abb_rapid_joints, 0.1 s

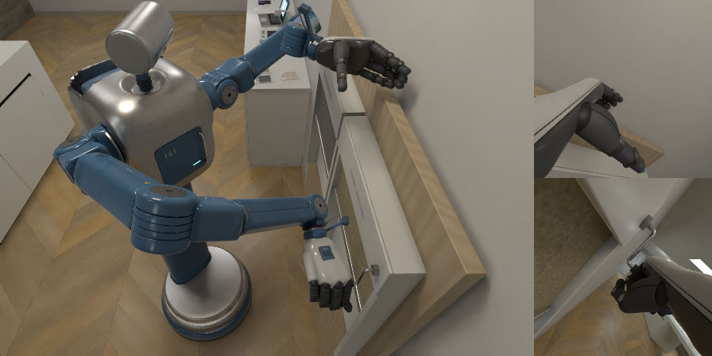R joints 110 2 -125 94 -129 99 -57, 829 -6 1405, 42 -39 -82, 73 -40 56, 0, tips 50 92 145, 29 60 90, 7 57 91, -14 54 83, -31 53 77. L joints 8 100 31 142 48 -66 154, 606 348 1852, 84 -52 -15, -53 -84 -9, 136, tips 21 15 175, 30 -148 177, 6 -149 178, -18 -150 173, -40 -147 146. Torso joints 733. Camera 904 -344 2265, -46 48 -74, 72 69 0
T_ROB_R: MoveAbsJ [110.1,1.5,-125.1,93.8,-128.9,98.7,-56.7], vmax, fine, tool0;
T_ROB_R: g_MoveTo 0.0;
T_ROB_R: Set_thumb [49.6,92.2,144.9];
T_ROB_R: Set_index [29.3,59.5,90.4];
T_ROB_R: Set_middle [7.5,56.8,91.0];
T_ROB_R: Set_ring [-14.2,53.7,83.3];
T_ROB_R: Set_little [-31.2,53.2,77.3];
T_ROB_L: MoveAbsJ [7.6,100.3,31.2,142.2,47.9,-66.2,154.0], vmax, fine, tool0;
T_ROB_L: g_MoveTo 136.3;
T_ROB_L: Set_thumb [21.3,15.4,175.3];
T_ROB_L: Set_index [29.9,-148.4,177.0];
T_ROB_L: Set_middle [5.6,-149.0,177.9];
T_ROB_L: Set_ring [-17.8,-149.8,172.6];
T_ROB_L: Set_little [-39.9,-147.0,145.9];
Set_torso [732.8];

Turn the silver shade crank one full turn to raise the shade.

T_ROB_R: MoveAbsJ [110.1,1.8,-125.4,93.9,-129.3,98.5,-56.5], vmax, fine, tool0;
T_ROB_R: Set_thumb [48.3,92.4,145.0];
T_ROB_R: Set_index [29.3,59.3,90.7];
T_ROB_R: Set_middle [7.4,56.7,91.7];
T_ROB_R: Set_ring [-14.3,53.8,83.0];
T_ROB_R: Set_little [-30.6,53.6,77.5];
